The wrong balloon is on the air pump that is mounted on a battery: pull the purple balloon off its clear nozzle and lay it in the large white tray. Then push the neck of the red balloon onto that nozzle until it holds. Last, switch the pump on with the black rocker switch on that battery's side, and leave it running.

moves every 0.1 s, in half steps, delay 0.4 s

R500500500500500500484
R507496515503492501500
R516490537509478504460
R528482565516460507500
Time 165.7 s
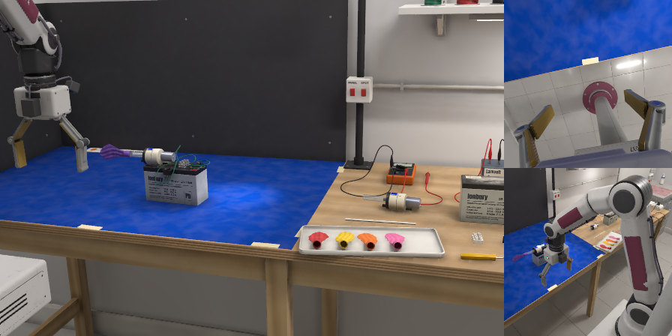C517 R389593565500600500595500469144

R538478587523444507500
R542476598529434505460
R543478600533428503464
R542478598536426501460
R543482596537428498466
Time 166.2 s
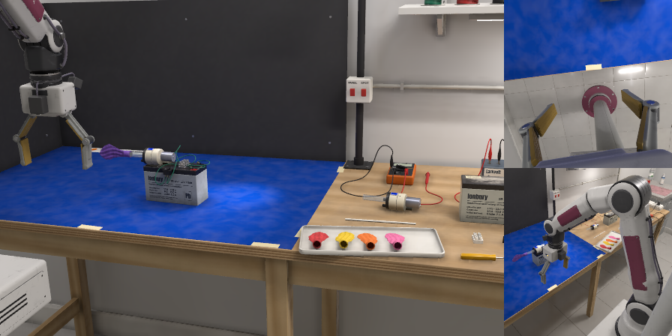C517 R392591572497600506599504485111

R541484592537428496500
R540488591539430495500
R539492589540432492492
R539498589540434489500
R539500586541436486500
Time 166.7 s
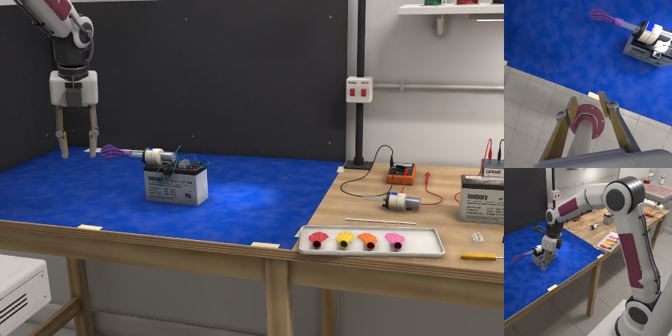C517 R400587591488596524595504532049

R540504588542436484500
R540510588543438483500
R539516589544440480500
R538524587542446481500
R537528583539450480500
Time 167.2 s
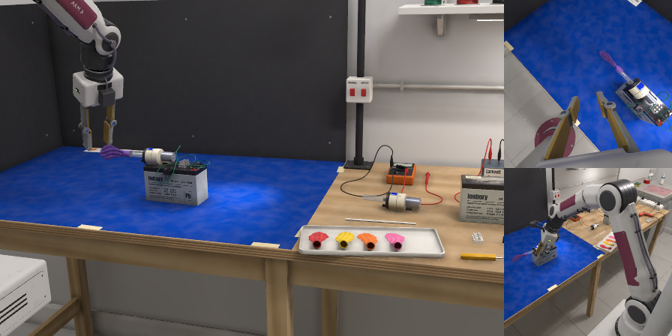C517 R407586608480589540572486568041

R533530572533460482500
R526526557527470486500
R517518539518482491500
R511510521510490494500
R504504510505496497500
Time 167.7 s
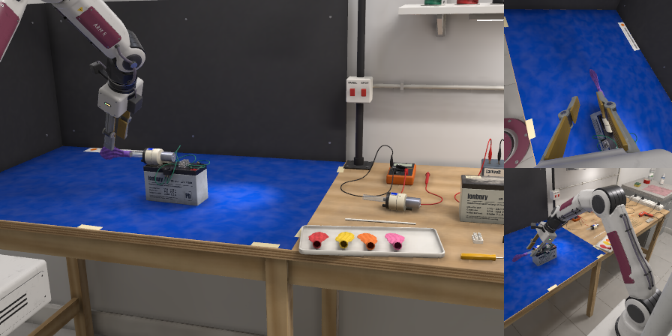C517 R414591624472580554542460581041

hold
hold
hold
hold
R505518511500498500500
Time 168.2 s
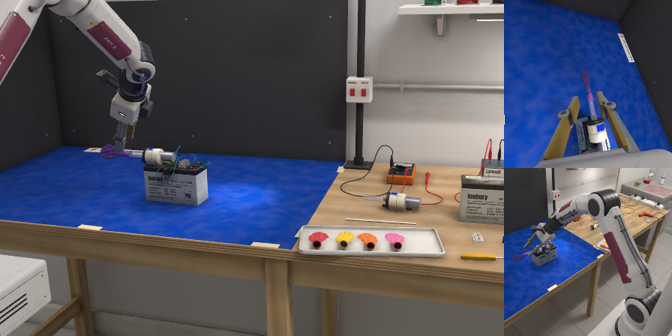C517 R416593629471577558533452581041

R508536524500496500500
R505550535500494500500
R499552536
R494542532
R491532524
R495520515
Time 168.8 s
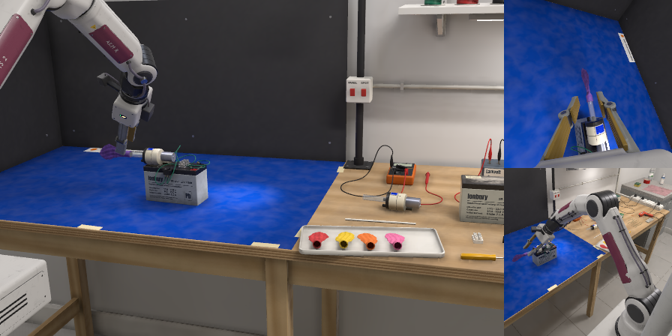C517 R417597631470577557532452582041

hold
hold
R500502500500500500460
hold
hold
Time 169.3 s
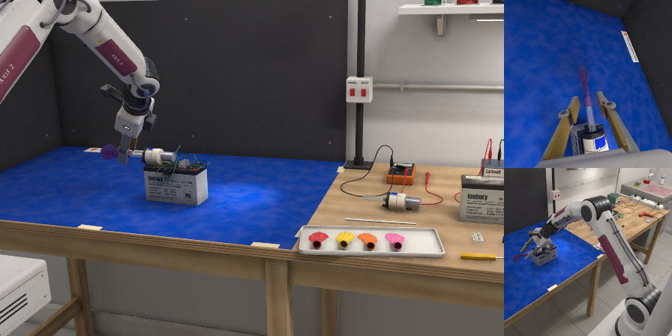C517 R415603636470577557531451582041

hold
hold
hold
hold
hold
R481498507
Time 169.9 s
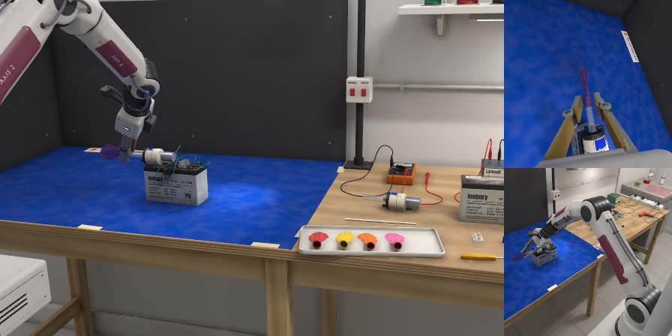C517 R415603636470577557531451582016

R466498514
R454498517
R451500519
R470500512
R479500508
hold
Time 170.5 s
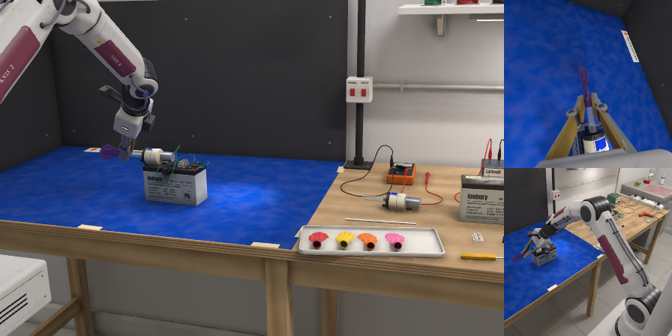C517 R412603637470577557531452582016

hold
hold
hold
hold
hold
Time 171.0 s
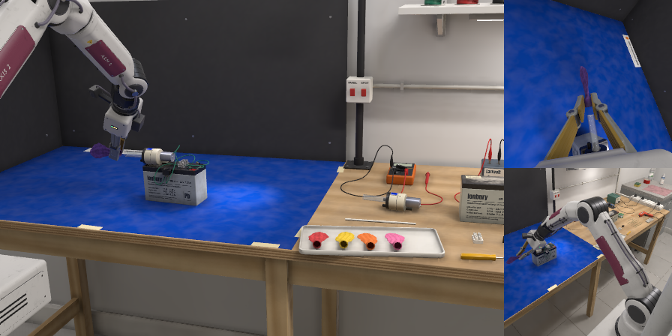C517 R408603639470577557531451582016

hold
R497466492
R498432482498502501500
R521402459496508500500
R550398433493516500500
R585418410490522499500
R610444396487526498500
R627470390486528500500
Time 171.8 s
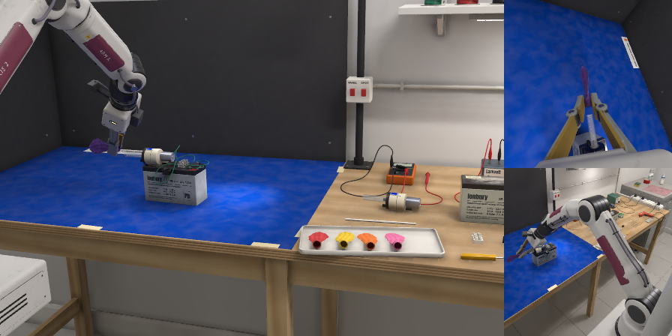C517 R408596637470577557532452582016

R635488388486530500500
R641498389487532498500
R643506390486532497500
R646510393488534496500
R647516395488536496500
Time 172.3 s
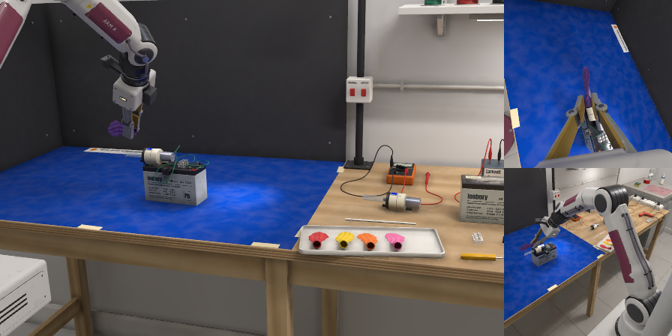C517 R427584619480581556544457579016

R647522399489538497500
R649526403491538496500
R650532404491540496500
R650536407492540495500
R651538409494540494500
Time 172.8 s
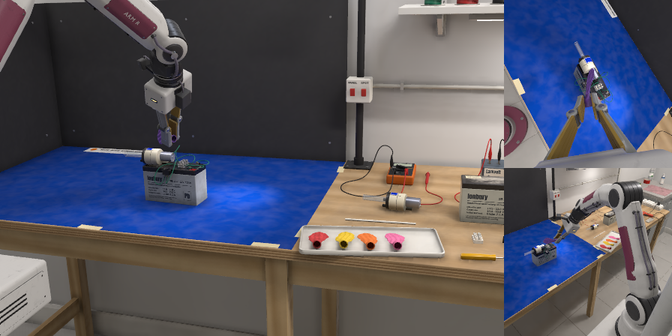C517 R455586599493585553560462570016

R652540411496540493500
R653540412497540492500
R653540412497540492500
R653540412499540494500
R652540411500540493500
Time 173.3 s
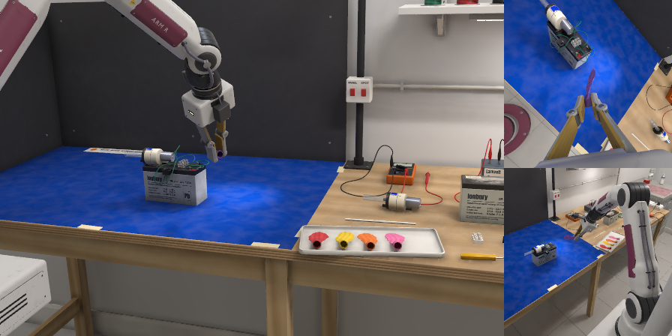C517 R483592582508587549576463554016

R652540411502540492500
R652540411502540492500
R653540412505538492500
R650540412505536492500
R650540412506534491500
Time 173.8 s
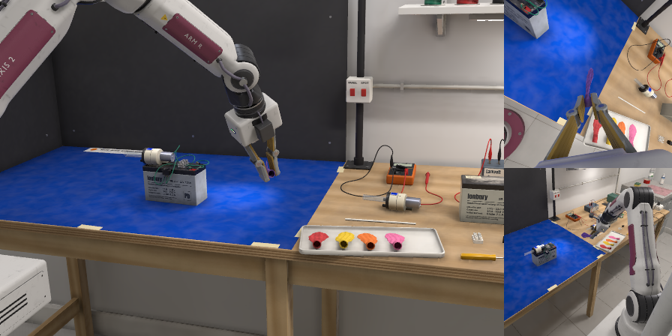C517 R512600566523587545585460533016

R650538412506532491500
R645538415506530491500
R638536419507528493500
R623532429506524494500
R604526440506520494500
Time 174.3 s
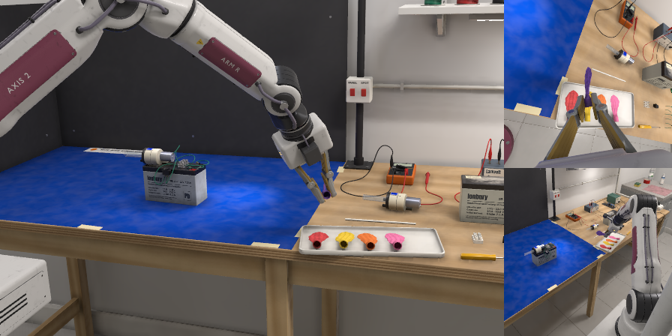C517 R541607549536584540589456512016

R580520455504514495500
R559516466504510495500
R537510480502506496500
hold
hold
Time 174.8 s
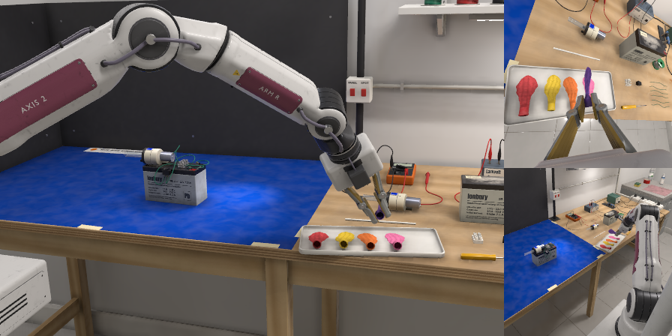C517 R564613536545581537588453496016

hold
hold
R500500500
hold
hold
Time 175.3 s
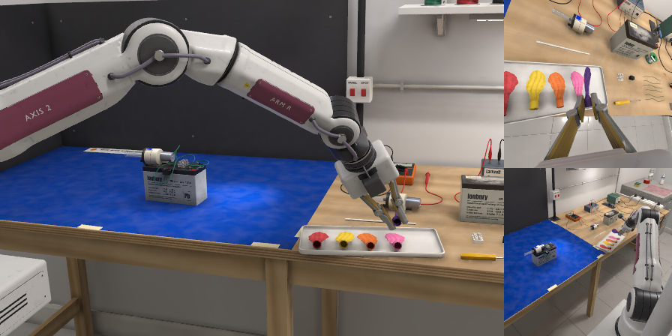C517 R569615534547580537587452494016

hold
R522506501499502503500
R544512503500502504500
R559522504
R558534502501500506500
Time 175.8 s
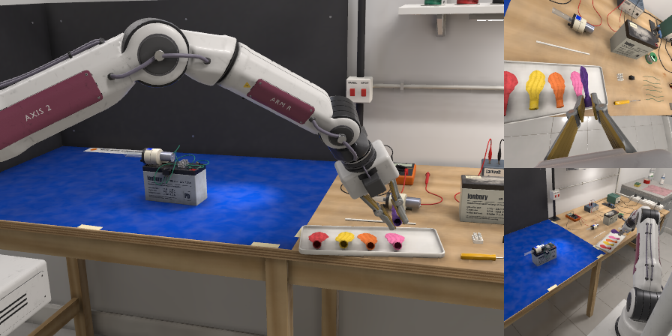C517 R569615534547580537587452494016

R547546504
R533550503502502503500
R520546502502502503512
R510532501501502502500
hold
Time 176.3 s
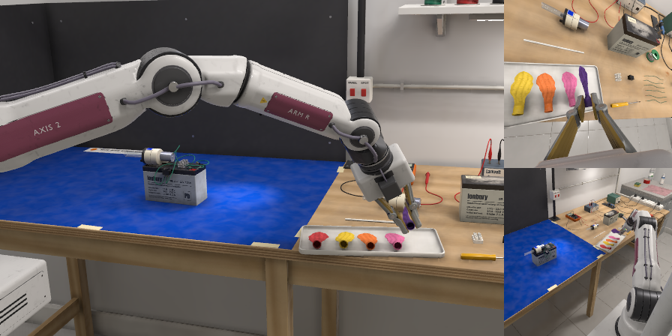C517 R577619534544582537589455493016

hold
hold
hold
hold
hold
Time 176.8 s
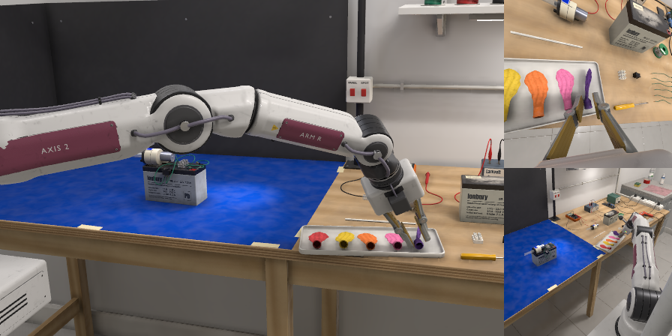C517 R580625535543582537590456492028

hold
R489466497
R474436495498500501500
R441422499493502507500
R409434505486506516500
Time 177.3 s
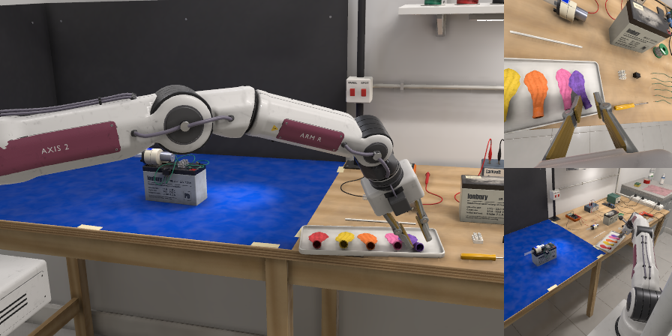C517 R580625535543582537590456492028

R376458516477510524500
R349480523470514531500
R335494527464514534500
R334504528463516535500
R346506525465514531500
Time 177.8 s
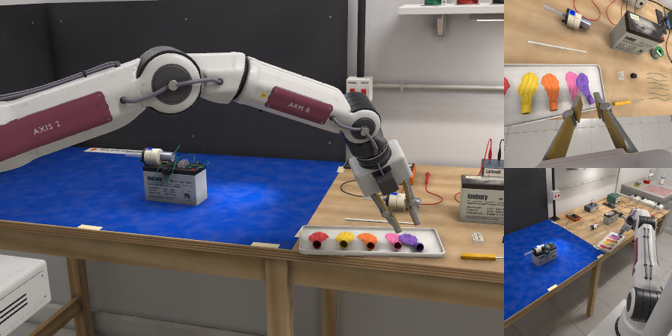C517 R569614535540586532591460492028

R366506522469512526500
R391506518477510519500
R420506515483508515500
R445504510489506509500
hold
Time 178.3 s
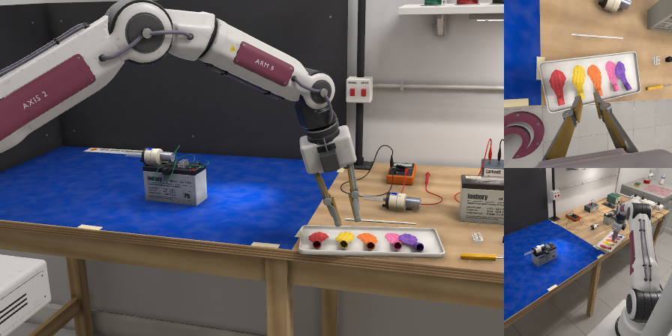C517 R540614540524597509597477490028

hold
R496500500
hold
hold
hold
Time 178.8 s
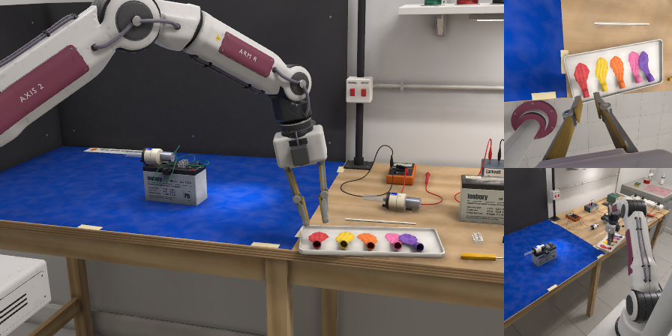C517 R529615541519598501598482488028

hold
R502524499498500504500
R505548497495500508500
R508566497496500509500
R508566497
R506554499
R504540500
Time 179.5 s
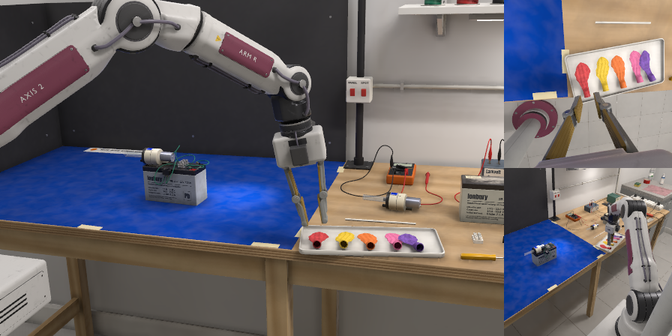C517 R529617541517599500598483488028

R503524501500500500500
hold
hold
R500502500500500500472
hold
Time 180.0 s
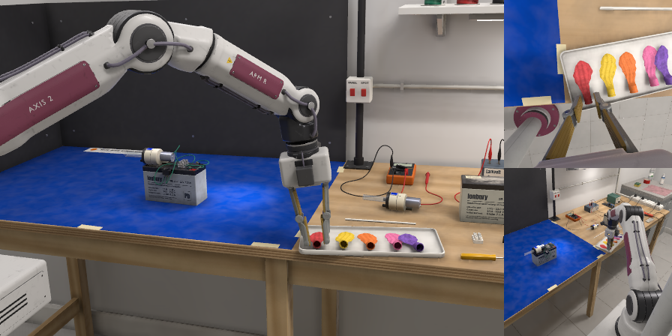C517 R530627541514599499598486489028

hold
hold
hold
hold
hold
hold
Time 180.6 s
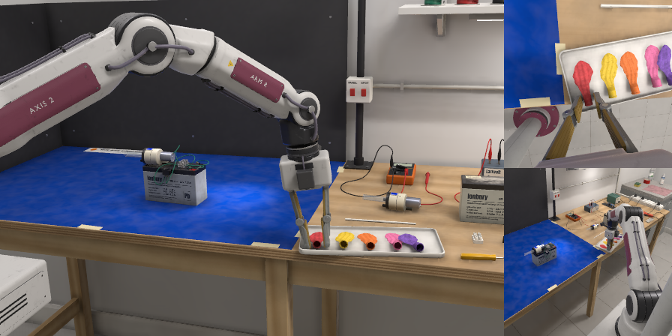C517 R530628541514599499598486489017

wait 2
R498464501501500497500
R493426507503500493500
R472388522506492494500
R443376540508484497500
R411386562509476504500
R384404579510468508500
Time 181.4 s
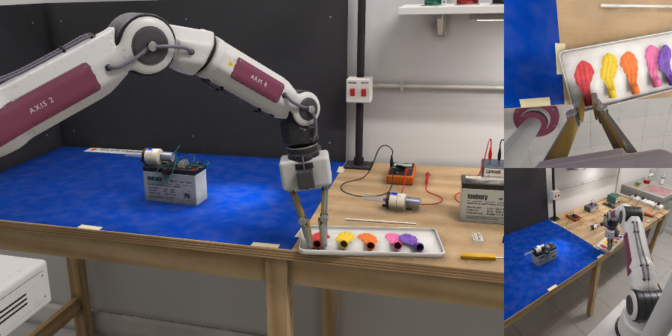C517 R530626541514599499598485488016

R367426589510462513500
R358442598513458513500
R355452600514456515500
R351456602516454514500
R351458602517452513500
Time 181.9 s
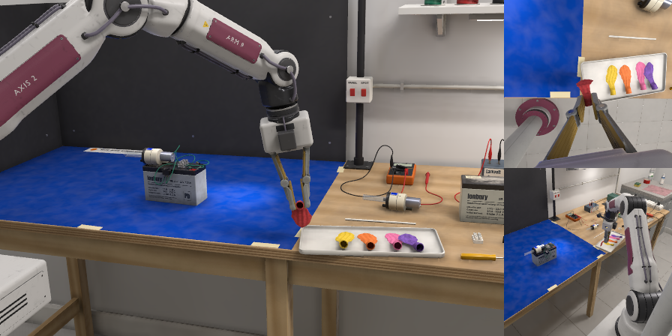C517 R517605550515599506599485500016

R352456603519452512500
R352458603521450511500
R352458603522450512500
R351458602523448511500
R352456603525450510500
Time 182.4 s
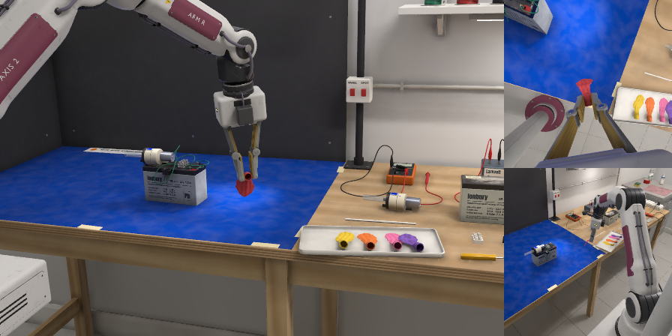C517 R489596569504598517596491528016

R352458603526450507500
R351462604526452507500
R352470606525452506500
R353480608525454506500
R355492611523456507500
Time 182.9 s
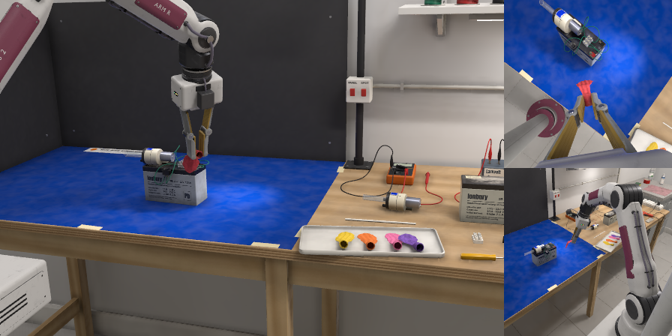C517 R461588588490595530583491556016

R356506613523458507500
R360522615520460506500
R364536615518464506500
R379550615518468503500
R398562613518472503500
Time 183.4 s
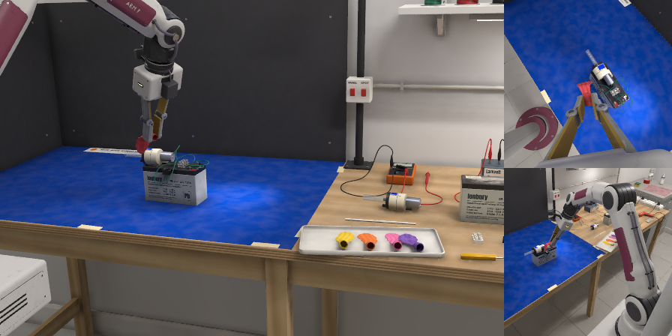C517 R433583607476589539563484576016

R436568598515480502500
R473570582
R505560558
R519548538
R518530522
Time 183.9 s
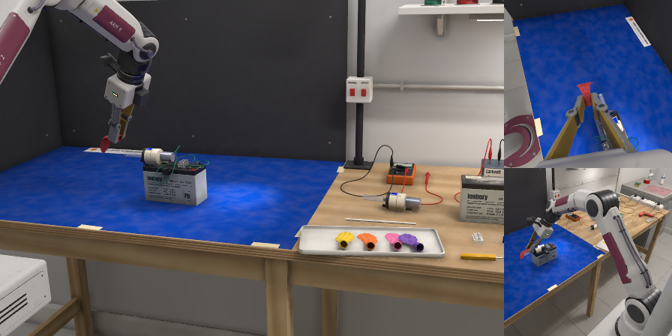C517 R409590628465584541545476586016

R514516510502500499500
hold
R503504501
hold
hold
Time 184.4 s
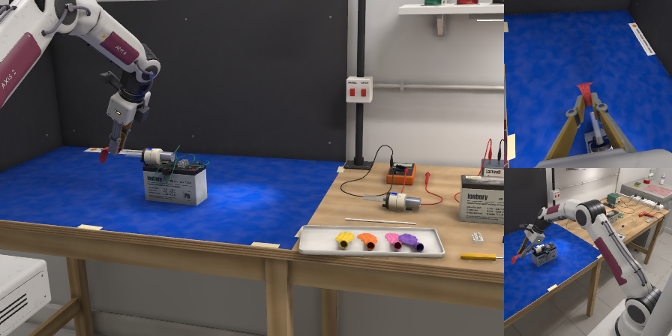C517 R409600638463582543542474587016

hold
hold
R510500496
R518500491501500502500
R521500489
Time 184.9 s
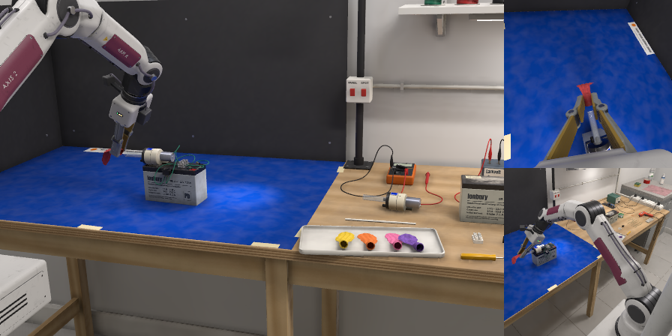C517 R410601638463582543542473587016

R518502491
R511502495
R506506499
R502506499
R503510498499500498500
R503508498496500493500
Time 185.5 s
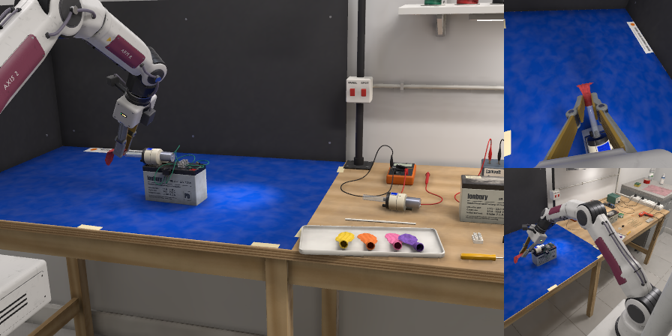C517 R413601637462582544542473587016

R503506498493500485500
R501504497490500476500
R502504496488500470500
R503504498486500466500
R505502497485500469500
